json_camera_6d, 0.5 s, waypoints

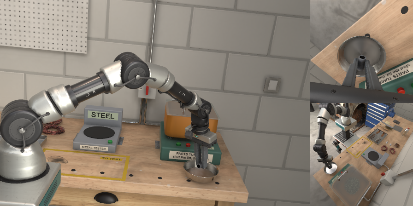R 197 256 1397, 10 88 46, -70 -27 66, 20. Camera 695, 10 -95 -29
{"arm": {"position": [0.197, 0.256, 1.397], "rotation": [-0.711, 0.386, -0.587, -0.696, -0.272, 0.664], "gripper": 0.020}}

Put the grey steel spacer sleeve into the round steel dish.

{"arm": {"position": [0.195, 0.286, 1.405], "rotation": [-0.711, 0.388, -0.587, -0.697, -0.272, 0.664], "gripper": 0.000}}
